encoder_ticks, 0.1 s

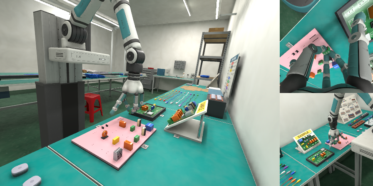R joints 3 44 111 1 24 -4, 538 -25 58, 0 0 -100, 100 0 0, 11, tips 0 -13 146, 100 -33 140, 8 11 146, -8 11 147, -103 -34 138. Torso joints 781. Base. Camera 850 -523 275, -47 86 -22, 86 50 9
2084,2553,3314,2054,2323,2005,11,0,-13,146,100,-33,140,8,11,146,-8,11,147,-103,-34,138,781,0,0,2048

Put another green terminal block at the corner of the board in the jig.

2038,2538,3345,2056,2309,2049,0,0,-9,144,103,-34,137,6,8,144,-6,8,144,-104,-34,137,781,0,0,2048
